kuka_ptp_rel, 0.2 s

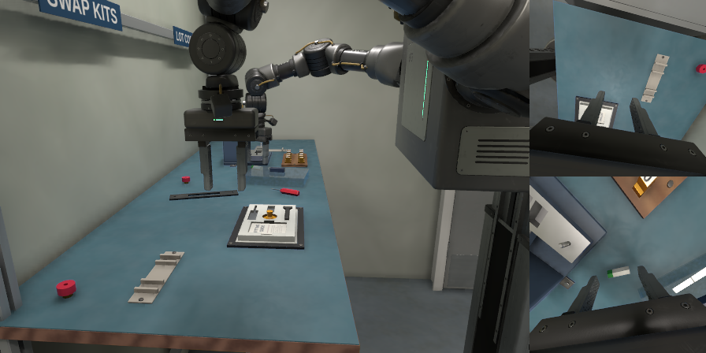R joints 104 51 -129 66 -67 19 -138, 555 -561 40, 0 0 -100, -90 44 0, 68. L joints 119 26 -111 119 -71 19 -86, 460 181 172, 0 0 -100, 100 6 0, 45. Torso joints 717. Base. Camera 291 741 344, 17 -95 -27, -98 -17 -2

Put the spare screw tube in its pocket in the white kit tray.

R: PTP_REL {A1 -0.92, A2 0.02, A3 0.23, A4 0.19, A5 0.74, A6 -0.41, A7 0.44}
R: GRIP(54.5)
